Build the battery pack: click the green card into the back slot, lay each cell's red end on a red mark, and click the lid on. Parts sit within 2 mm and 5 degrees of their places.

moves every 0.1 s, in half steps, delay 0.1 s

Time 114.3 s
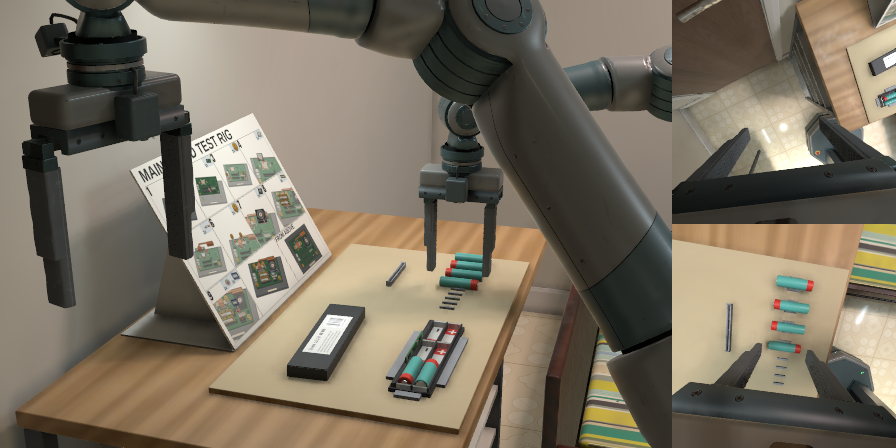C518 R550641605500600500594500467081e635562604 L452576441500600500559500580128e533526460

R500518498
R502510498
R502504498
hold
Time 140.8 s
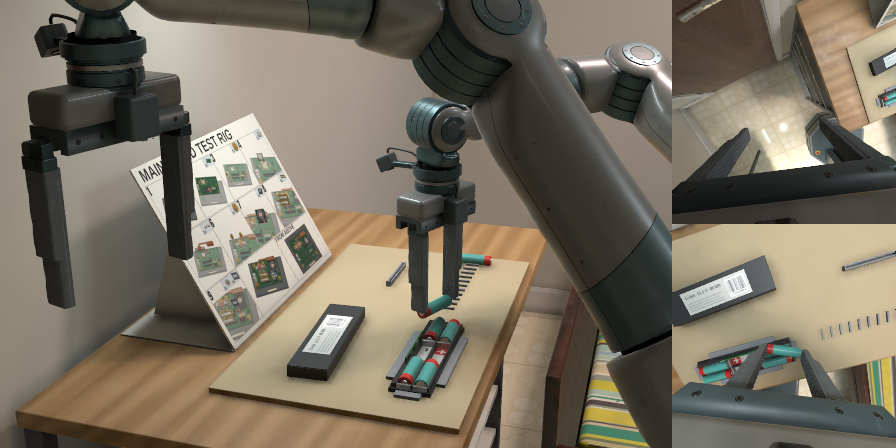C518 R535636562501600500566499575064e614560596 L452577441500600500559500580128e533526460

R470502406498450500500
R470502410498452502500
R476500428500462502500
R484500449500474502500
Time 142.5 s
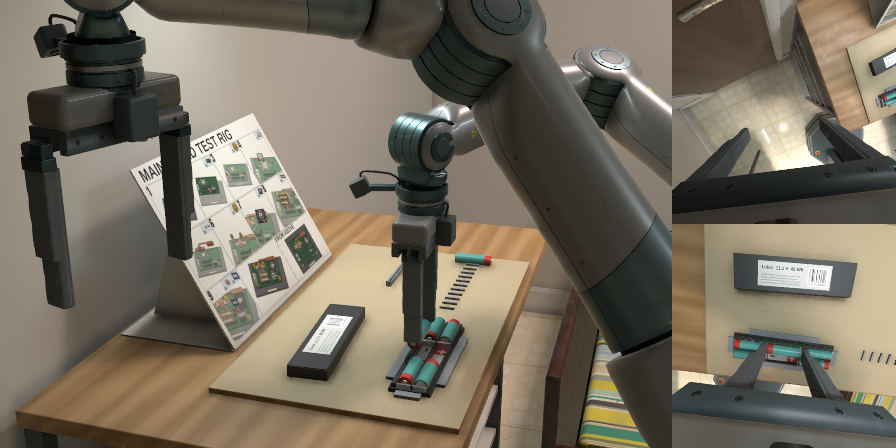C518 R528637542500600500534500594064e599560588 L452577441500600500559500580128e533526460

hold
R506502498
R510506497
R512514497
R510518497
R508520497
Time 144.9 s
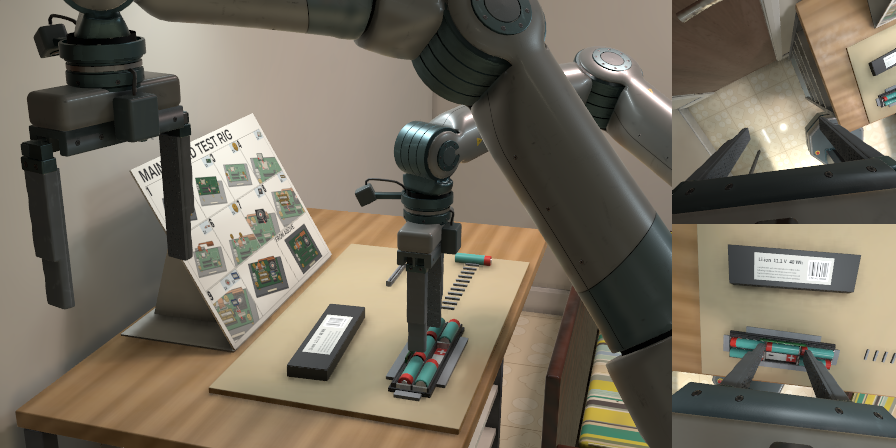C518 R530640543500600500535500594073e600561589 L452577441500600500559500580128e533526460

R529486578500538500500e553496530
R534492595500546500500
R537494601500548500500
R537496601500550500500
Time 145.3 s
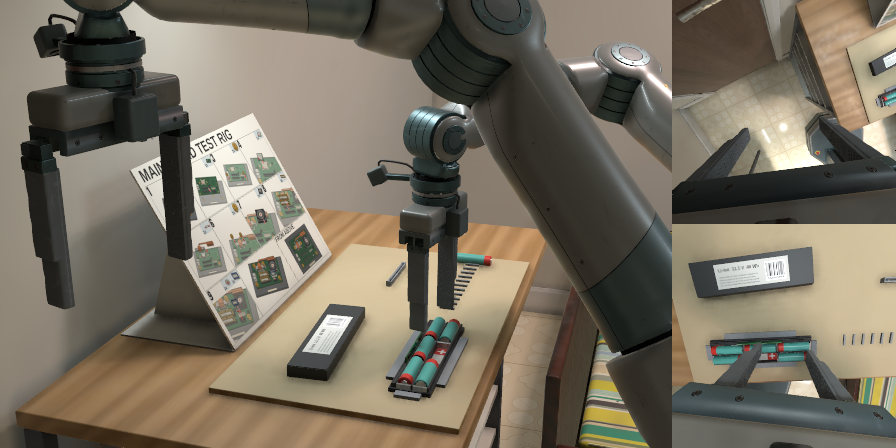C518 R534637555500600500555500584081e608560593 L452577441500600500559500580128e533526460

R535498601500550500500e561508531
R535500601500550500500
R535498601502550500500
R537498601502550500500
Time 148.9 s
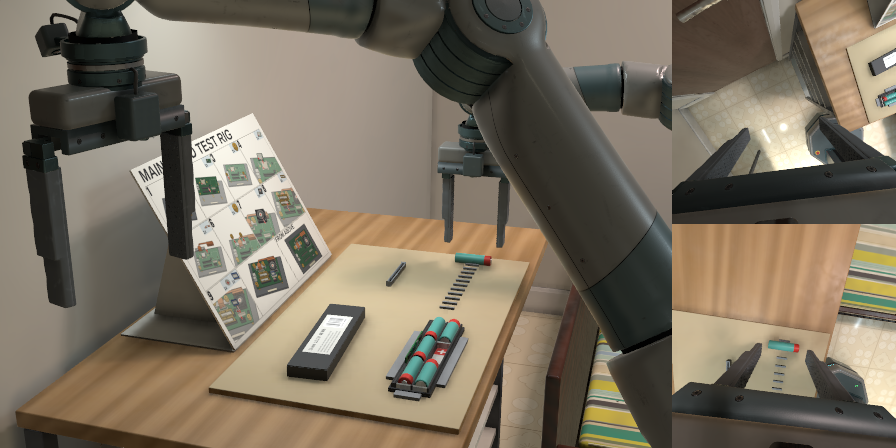C518 R561638634500600500594500467081e643568608 L452576442500600500559500580128e533526460

R500524498
R500526498
R500522498
R502516498
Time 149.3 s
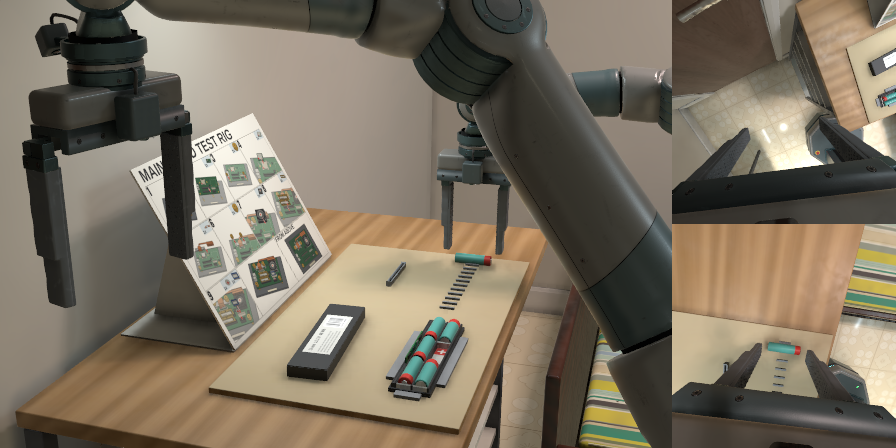C518 R561642634500600500594500467081e642570609 L452576442500600500559500580128e533526460

R502508498
R502504498
hold
hold
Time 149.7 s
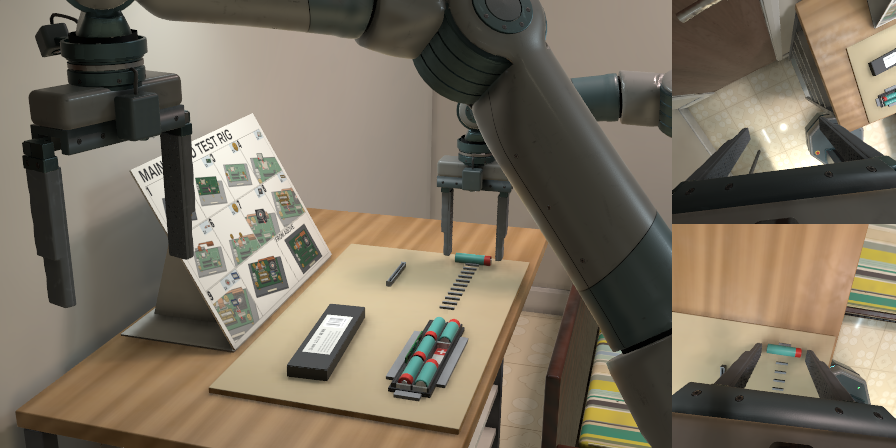C518 R561644634500600500594500467081e643571609 L452576442500600500559500580128e533526460

R500496498500502500460
R500496498500502500460
R500496498500500500460
R502498496500500500490
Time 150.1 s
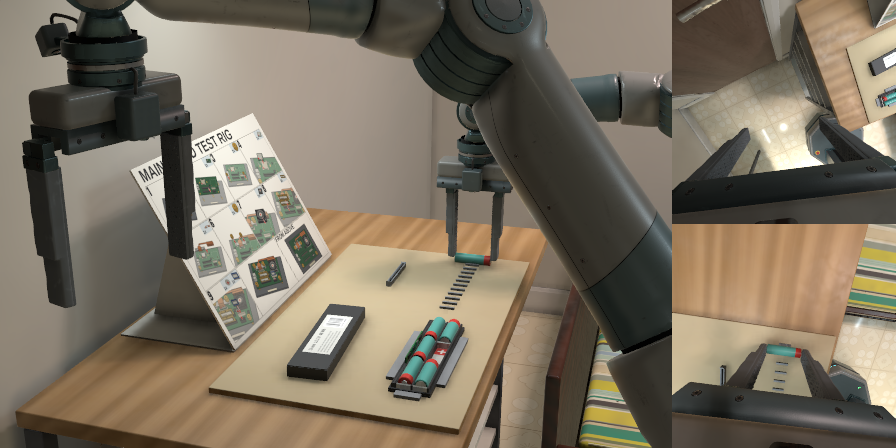C518 R561644634500600500594500466064e642571609 L452576442500600500559500580128e533526460

R502496496500500500490
R502496498500500500490
hold
R500498498
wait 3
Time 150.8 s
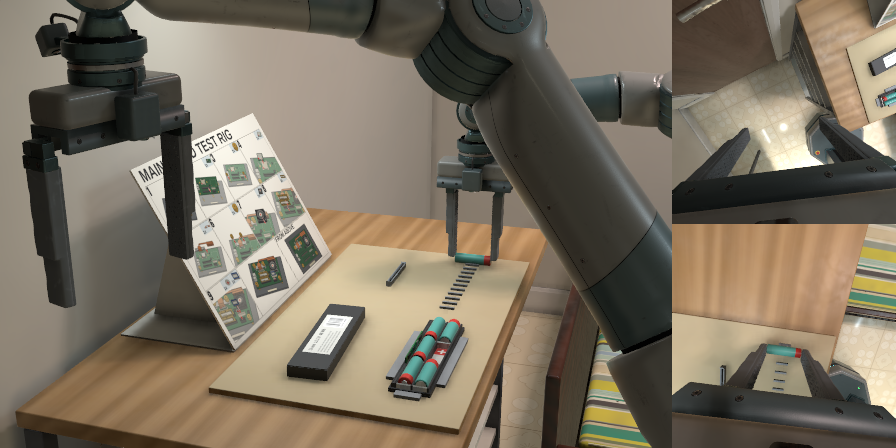C518 R561644634500600500594500466064e642571609 L452576442500600500559500580128e533526460

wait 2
R502482498
R500468496
R497458486502494500500e491478491
R493460470502488500500
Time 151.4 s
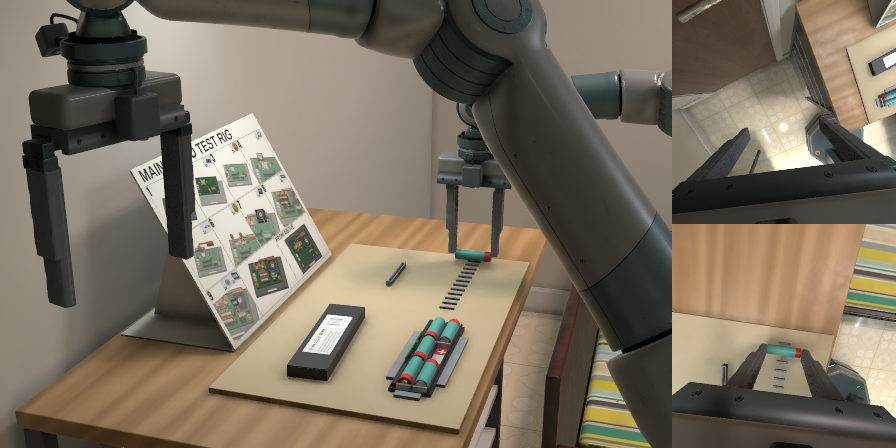C518 R561642634500600500594500466064e643571609 L452576442500600500559500580128e533526460

R485468443500474500500
R479476419500462500500
R474486402500454500500
R473492396500450500500e477486490
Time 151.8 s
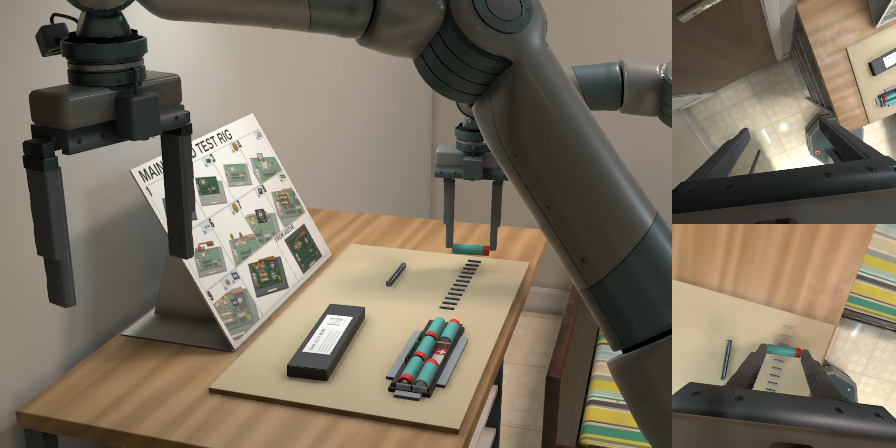C518 R557637622500600501599500485064e642566607 L452576442500600500559500580128e533526460

R473496394498450498500e473488490
R471496394498450500500e467486489
R471498394498450500500
R471498394500450500500
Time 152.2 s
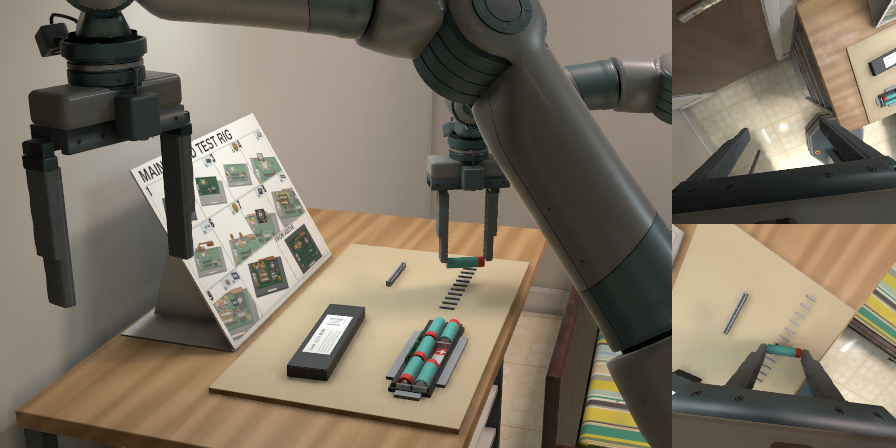C518 R553636607500600500599500511064e639564606 L452576442500600500559500580128e533526460

R471498394500450500500
R471498394500450500500
R471498394498450500500e450490482
R473498394498450500500e448488480
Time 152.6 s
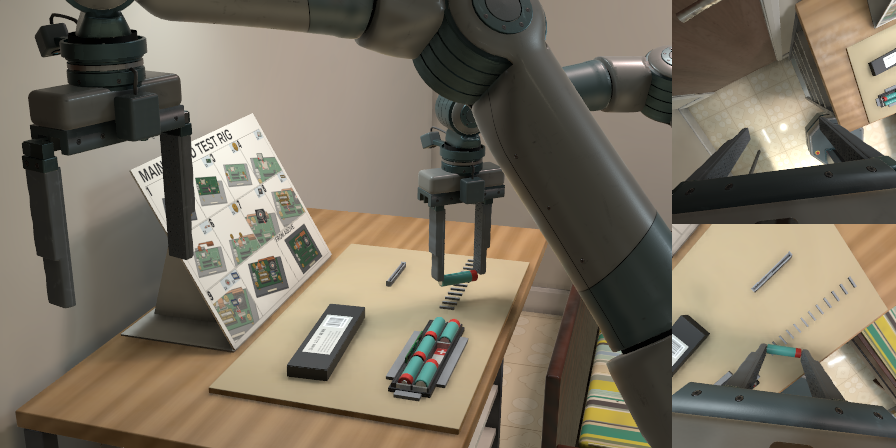C518 R548637589500600501592500539064e632563604 L452577441500600500559500580128e533526460

R473498394498450500500e444488477
R473498396498450500500e442490477
R473498396500450500500
R471498396500450500500
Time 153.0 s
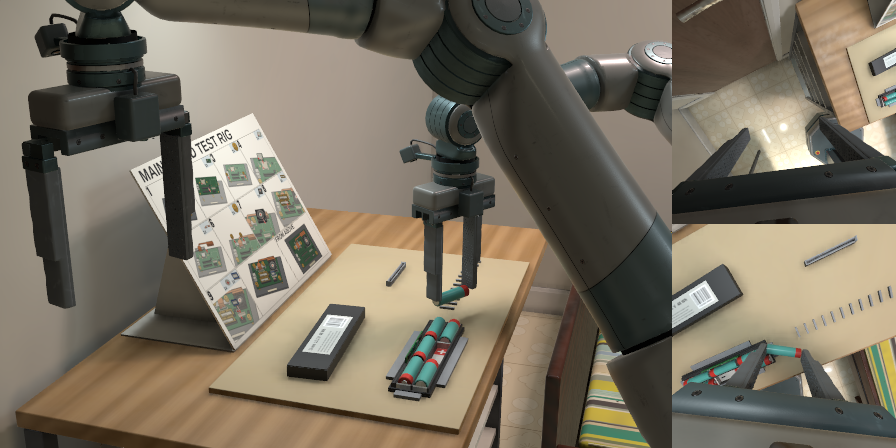C518 R543637572500600500577500564064e624560600 L452577441500600500559500580128e533526460

R471500394500450500500
R473502394498450500500
R473502394498450500500e433498464
R473500400498452500500e435496461
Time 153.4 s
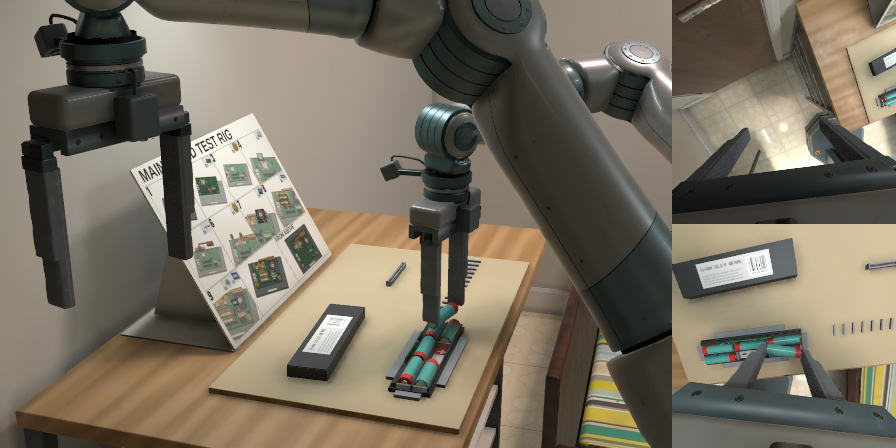C518 R538637554500600500555499584064e613559595 L452577441500600500559500580128e533526460

R479500417500462500500
R485498441500474500500
R493500468500486500500
hold
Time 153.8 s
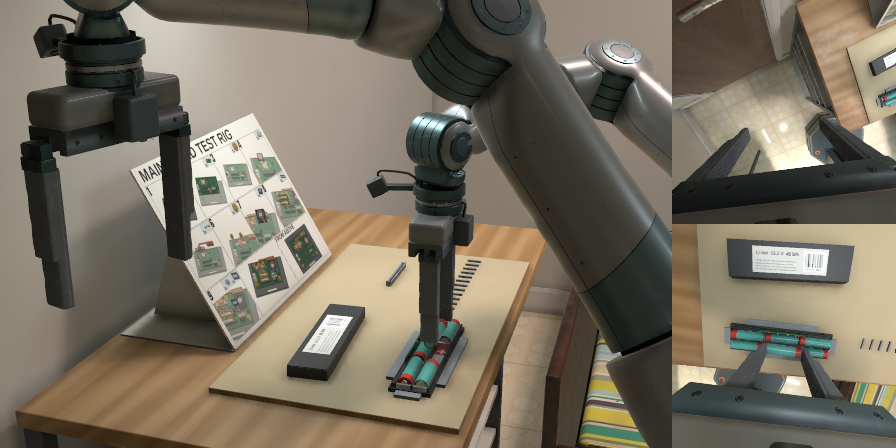C518 R534637541500600501536499593064e603558589 L452577441500600500559500580128e533526460

R502498496498498502500
hold
R502498500
R502498500500500500500
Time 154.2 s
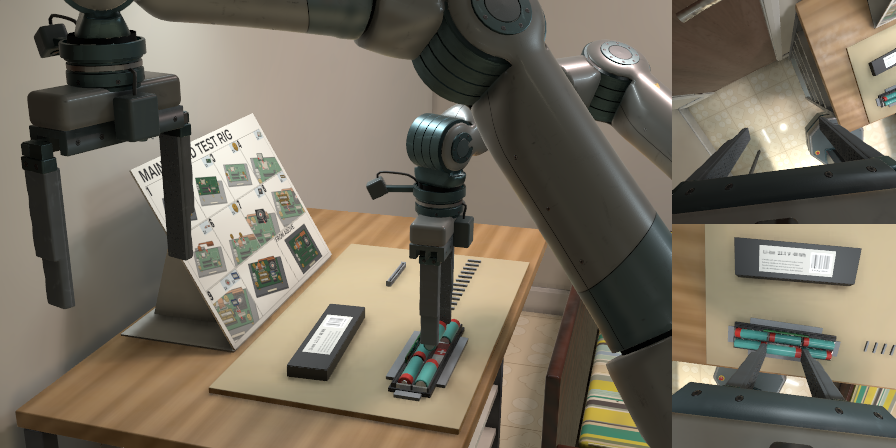C518 R534637540500600500534500594064e603558589 L452577441500600500559500580128e533526460

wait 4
R502498500
R502498502
hold
hold
hold
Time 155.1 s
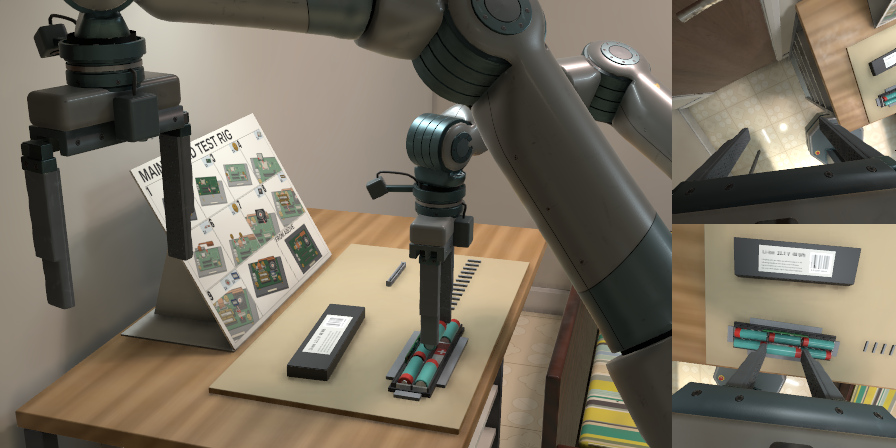C518 R534637541500600500534500594064e603558589 L452577441500600500559500580128e533526460

hold
R506502498
R510508495
R512516495
R510520497
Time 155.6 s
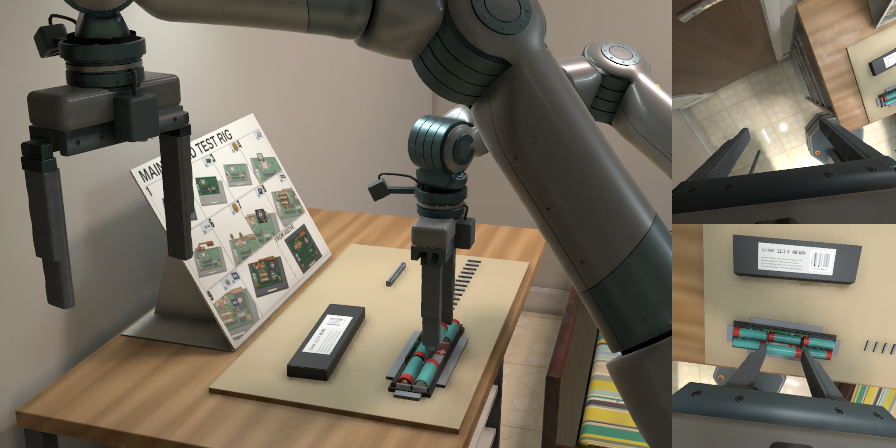C518 R534638540500600500534500594064e603559589 L452577441500600500559500580128e533526460

R506520498
R504518498
R502512498
R502508500
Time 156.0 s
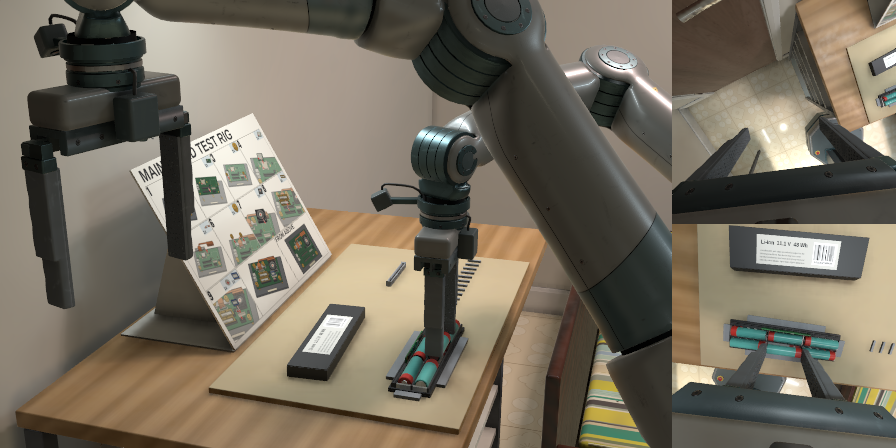C518 R535642540500600500534500594064e602560590 L452577441500600500559500580128e533526460

hold
hold
hold
hold
R502500500502500500510
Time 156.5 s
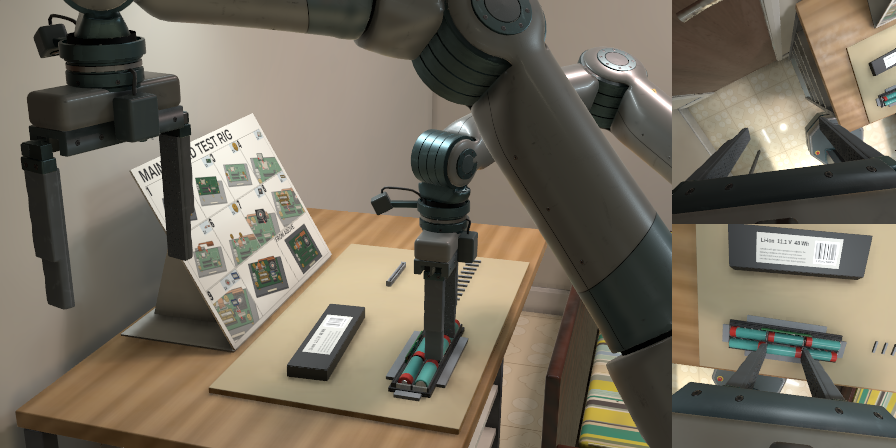C518 R535643540500600500534500594064e602561591 L452577441500600500559500580128e533526460

R502500500502500500509
hold
hold
hold
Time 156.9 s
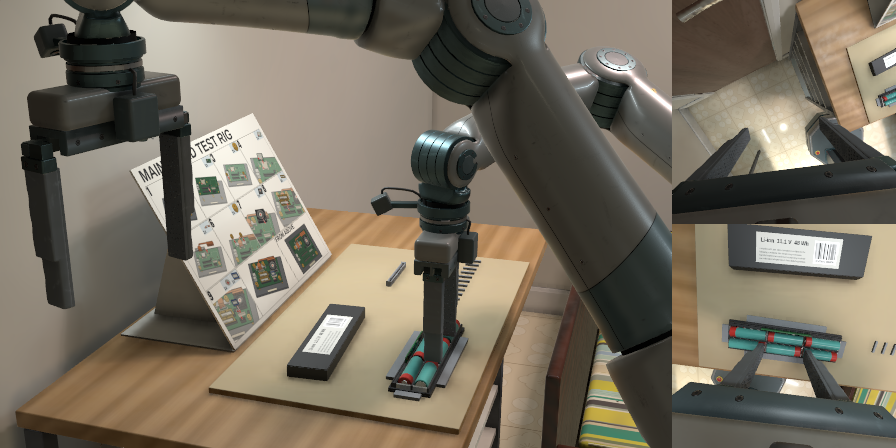C518 R535643540500600500534500594073e602561590 L452577441500600500559500580128e533526460

hold
R502488500
R502478500
R496470502500504500500
R490472503500512500506e499484490
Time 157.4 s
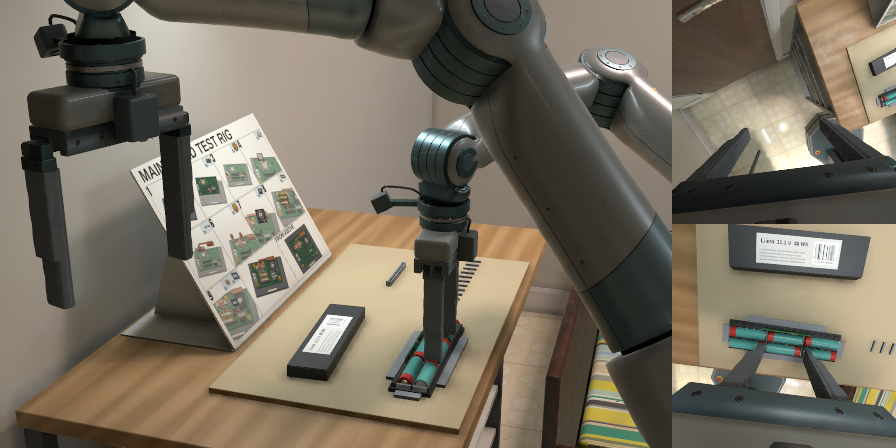C518 R535641540500600500534500594073e602560590 L452577441500600500559500580128e533526460

R478478506500524500500
R469484509500536500500
R463490513500544500500
R459496515500548500500
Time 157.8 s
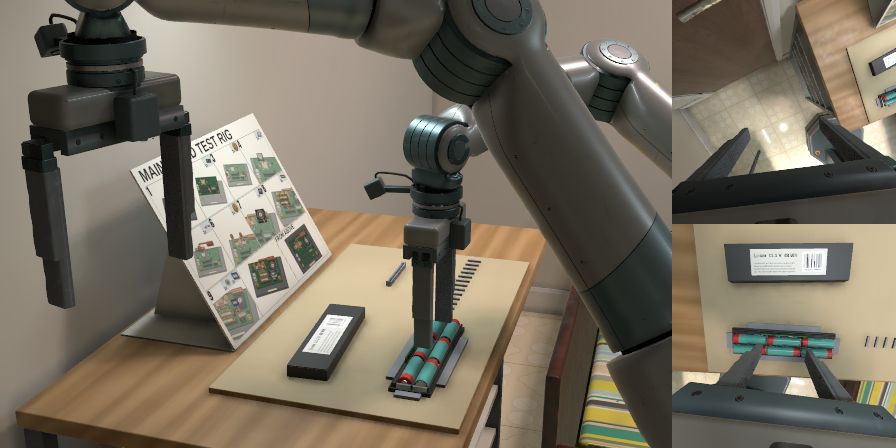C518 R532638541500600500544500590079e601558588 L452577441500600500559500580128e533526460

R459498514500548502500
R459498514500548502500
R459498514500548502500e474496478
R459498514500548500500e472496476
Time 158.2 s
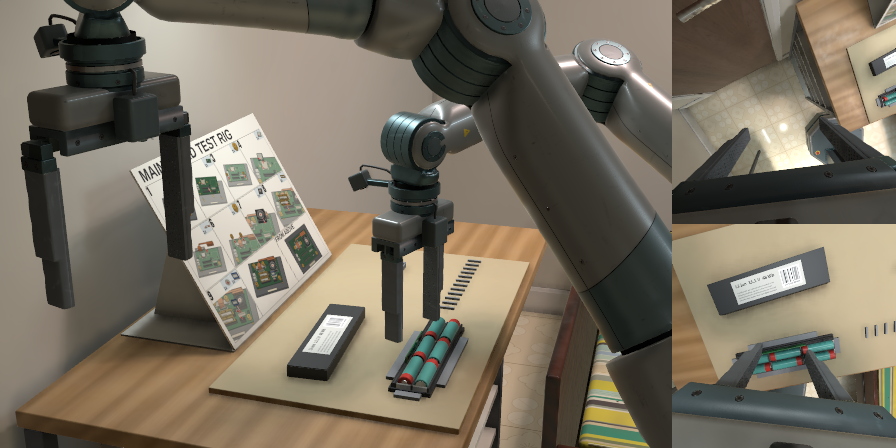C518 R525637544500600500568500574079e598557585 L452577441500600500559500580128e533526460

R457498514500548500500e474496476
R459498515502548500500
R459498515502548502500
R459498515502546502500
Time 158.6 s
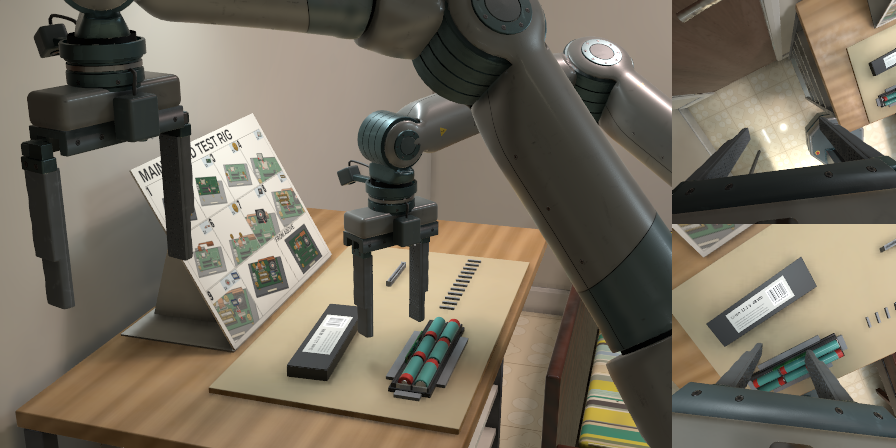C518 R518637546501600500586500552079e594556581 L452577441500600500559500580128e533526460

R459498514500546502500
R459498514500548500500
R459498514500548500500
R459498515500548500500
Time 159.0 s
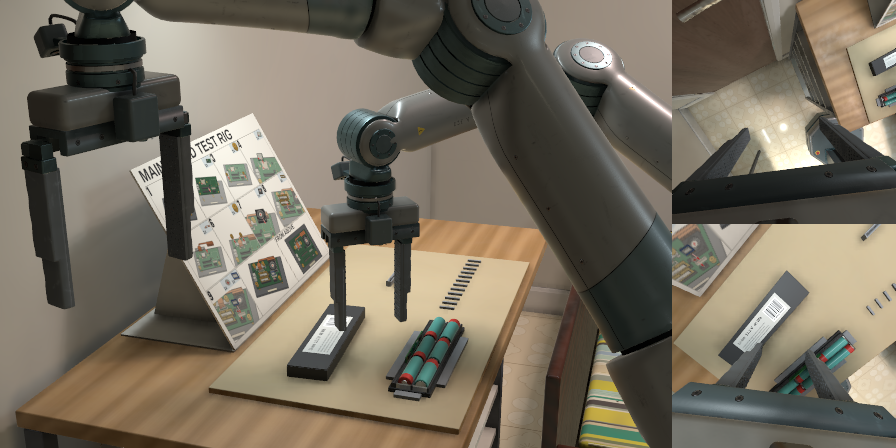C518 R510637549501600500596500526079e589557578 L452577441500600500559500580128e533526460

R459498514500548502500
R459498514500548502500e469504470
R459498514502546502500
R459498514502546502500
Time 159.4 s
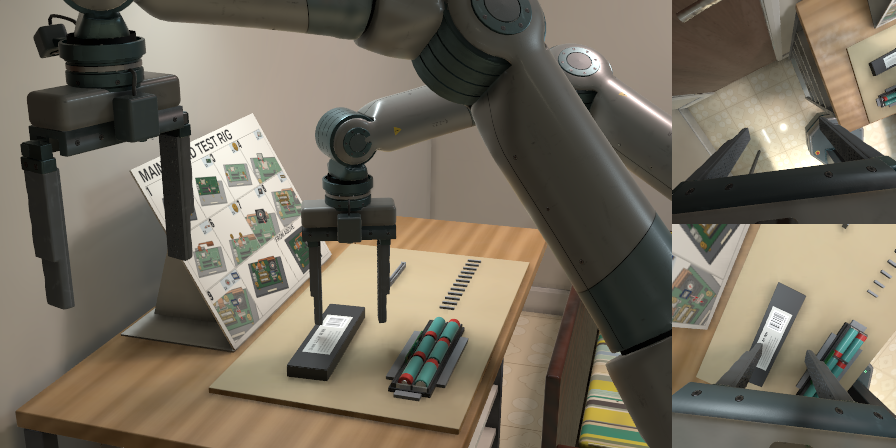C518 R503637551501600500600499498079e584558574 L452577441500600500559500580128e533526460

R469498511502536502500
R479498508500526502500
R490498505500514500500
R496498502
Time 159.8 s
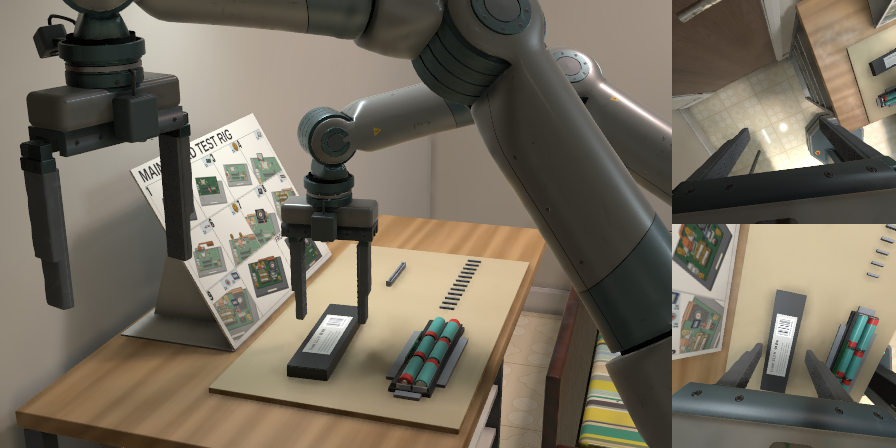C518 R497637553500600500597500476079e580558569 L452577441500600500559500580128e533526460

hold
hold
R502498500500500502500
hold
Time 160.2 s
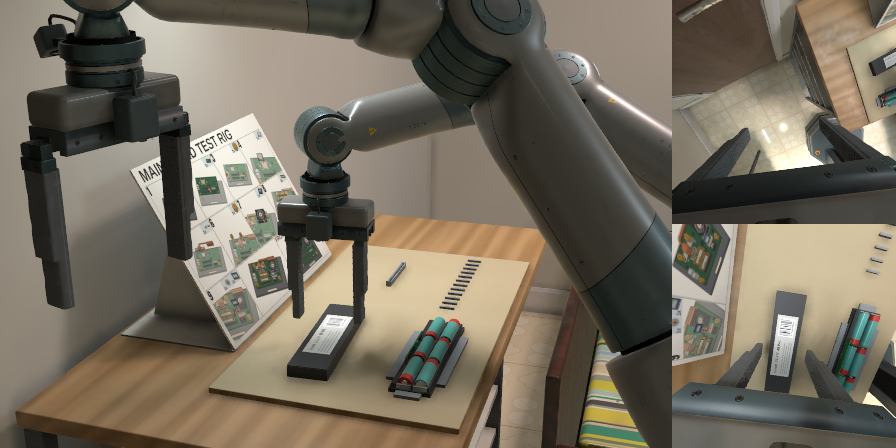C518 R496637553501600500596499473079e579559569 L452577441500600500559500580128e533526460

hold
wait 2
R502500502
R502506502
R502514502
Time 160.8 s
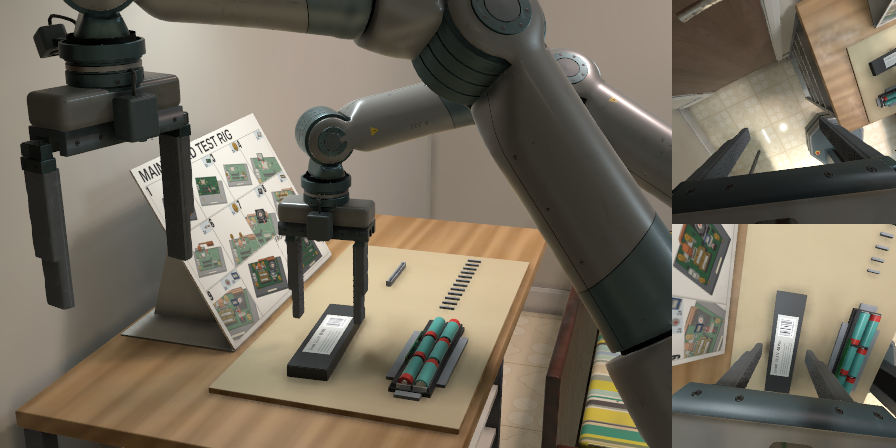C518 R496637553500600500596500473079e580559569 L452577441500600500559500580128e533526460

R502526500
R502536500
R502540500
R502536500
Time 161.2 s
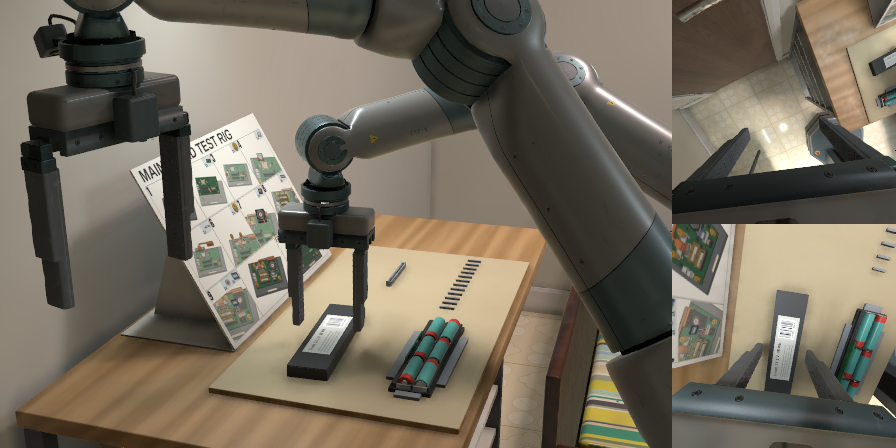C518 R496641554500600500596500473079e579561570 L452577441500600500559500580128e533526460

R502526500
R502516500
hold
hold
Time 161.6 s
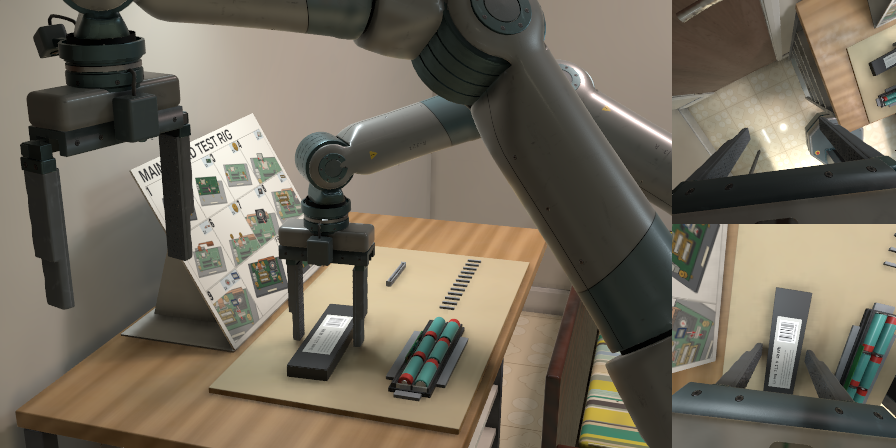C518 R496646554500600500596500473079e578563571 L452577441500600500559500580128e533526460

hold
R502498498500500500460
R504498500500500500460
R504498500500500500460
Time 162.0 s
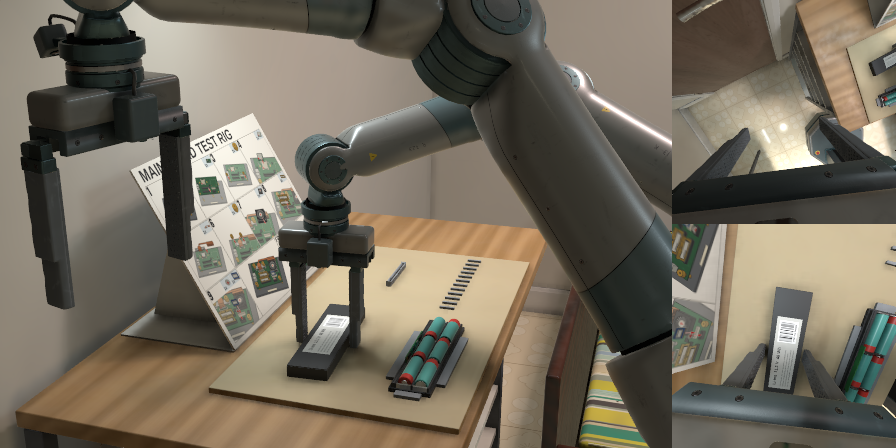C518 R496647554500600500596500473056e578563571 L452577441500600500559500580128e533526460

R502498500500500500490
R502498500500500500490
R502498500500500500490
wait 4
R502484500
R504470498
R516460495
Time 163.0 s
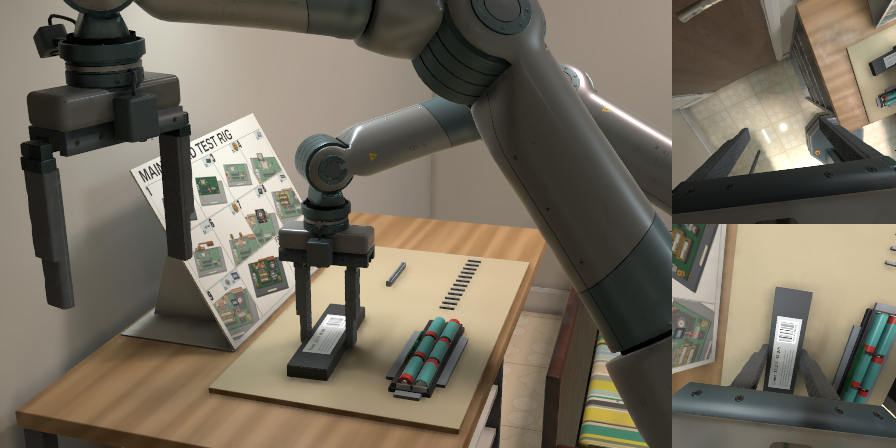C518 R496647554500600500596500473056e578563571 L452577441500600500559500580128e533526460

R531460489500502500500
R563468481500504500500e542458517
R590478470500506500500e558448523
R609488465500506500500e571448530
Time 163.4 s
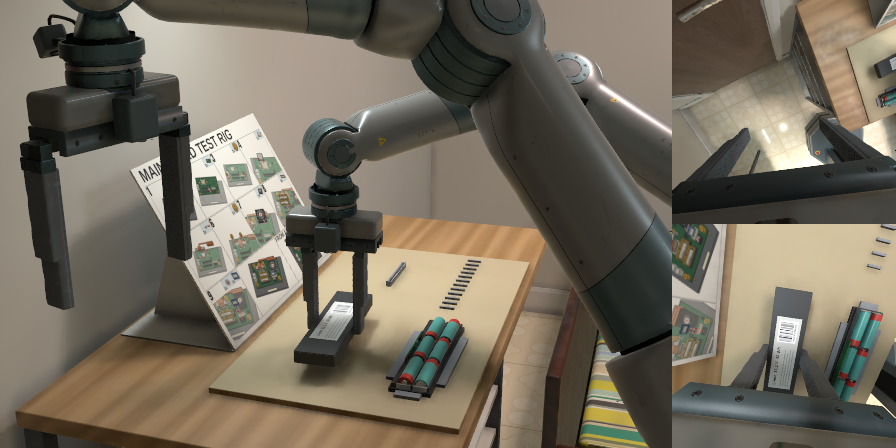C518 R500641552500600500596500472056e582558572 L452577441501600500559500580128e533526460

R617496460498506498500e571454530
R617500460498506498500
R613502460498506498500
R592502468500506498500
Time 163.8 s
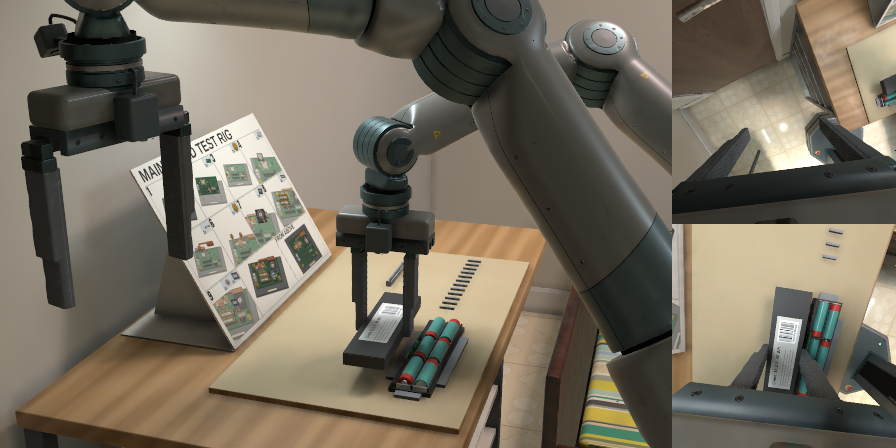C518 R518639546500600500595501469056e595549576 L452577441501600500559500580128e533526460

R566500478
R537500487
hold
hold
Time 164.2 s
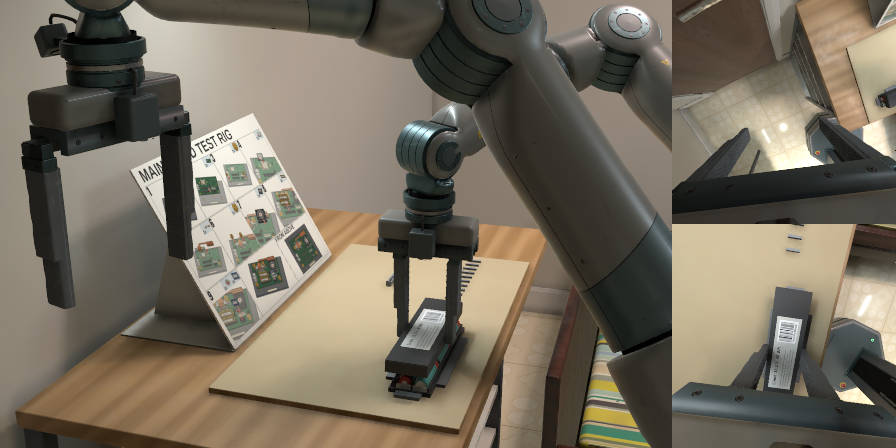C518 R531640541500600501594500466056e602545579 L452577441500600500559500580128e533526460

hold
hold
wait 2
R502502498
R502506498500500502500
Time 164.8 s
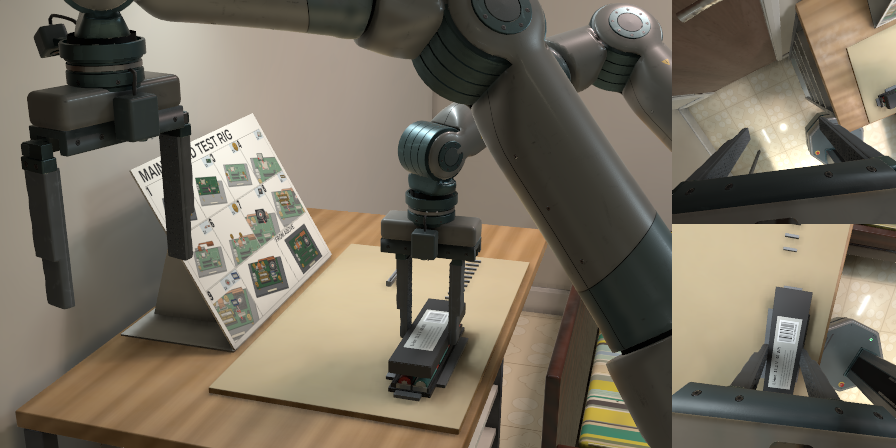C518 R531640541501600500594500466056e602545579 L452577441500600500559500580128e533526460

R502514498
R502518500
R502518500
R502516500
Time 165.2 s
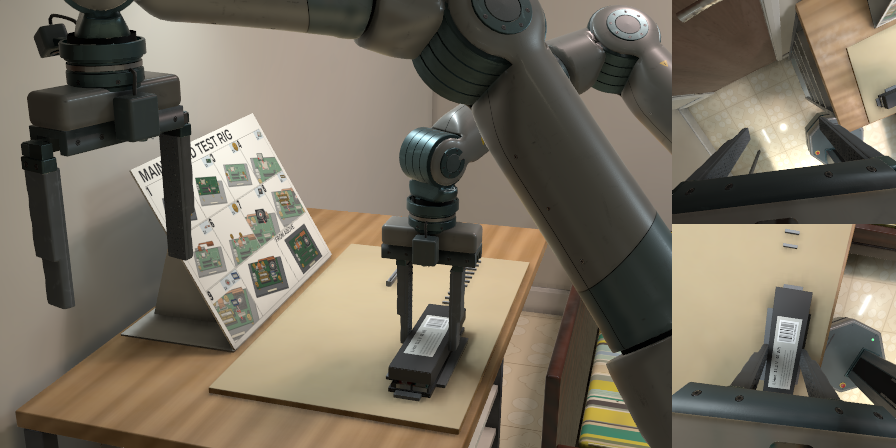C518 R532643541500600500594500466056e602545579 L452577441500600500559500580128e533526460

R502510500
R502506500
hold
hold
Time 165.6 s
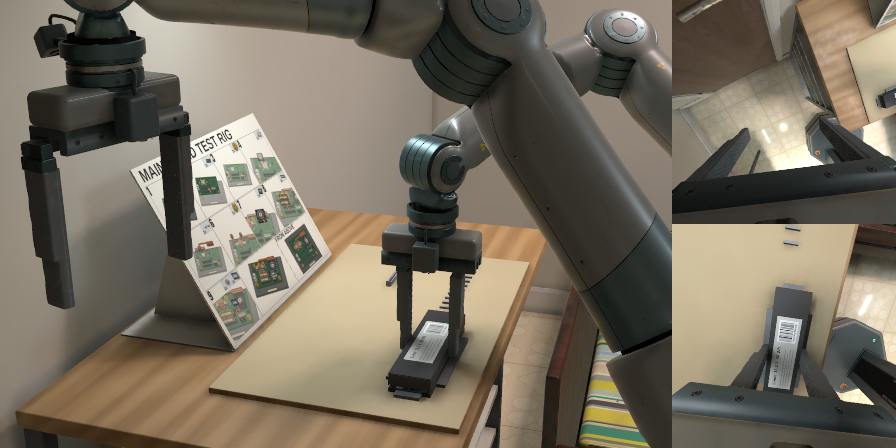C518 R531645541500600500594500466056e601546580 L452577441500600500559500580128e533526460

R502500500
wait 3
R502502500
R502508500e494502497
R502512500
R502514500
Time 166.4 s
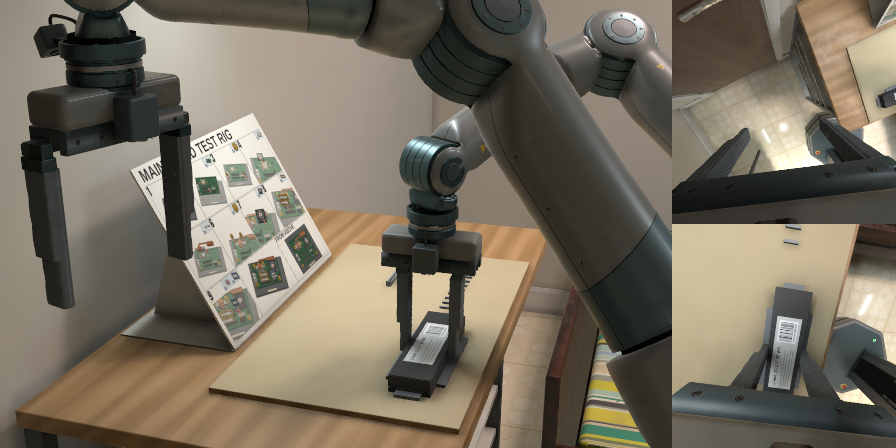C518 R531645541500600500594500466056e601547580 L452577441500600500559500580128e533526460

R502518500
R502520500
hold
hold
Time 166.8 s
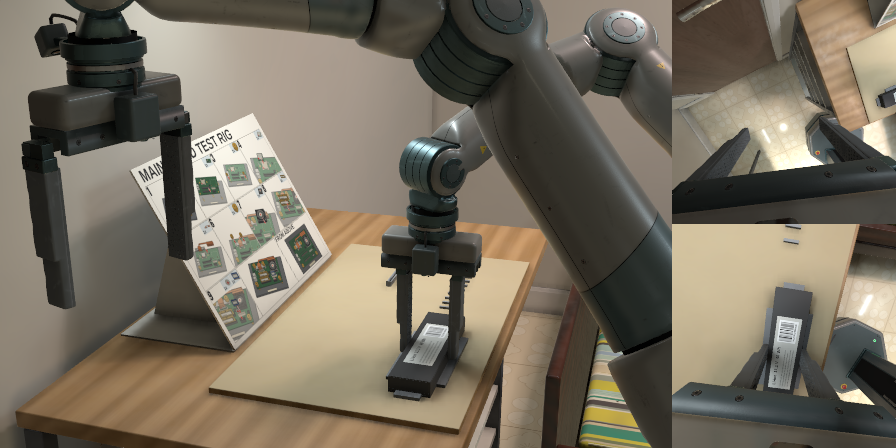C518 R531645541500600500594500466056e601546579 L452577441500600500559500580128e533526460

hold
R502512500
R504506500
R504500500
R504496500
R502494500
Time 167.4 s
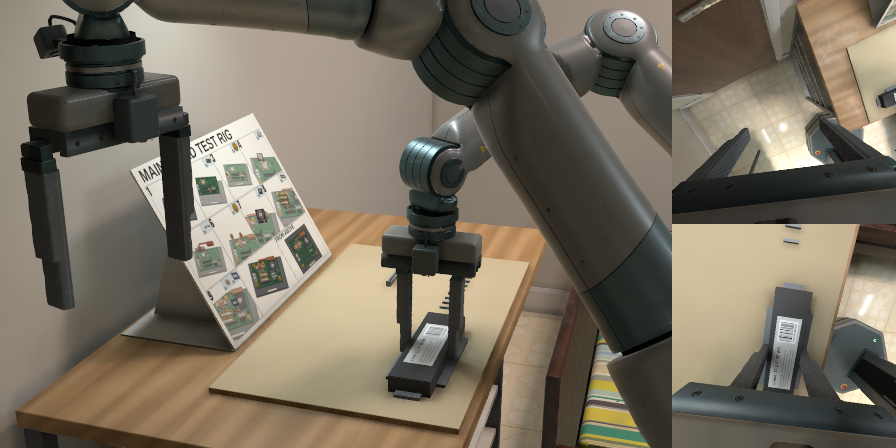C518 R531645541500600500594500466056e601546579 L452577441501600500559500580128e533526460

R502492500
hold
hold
hold
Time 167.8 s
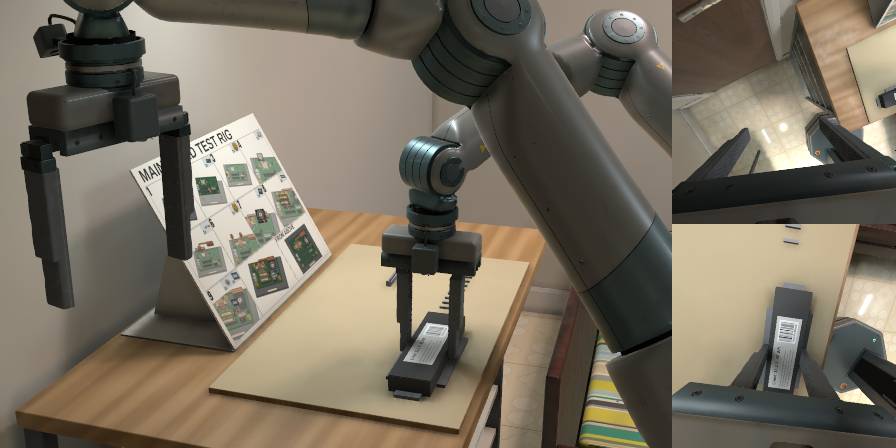C518 R531645541500600500594500466056e601546579 L452577441500600500559500580128e533526460

hold
R502498500
R502502500500500500523
hold
hold
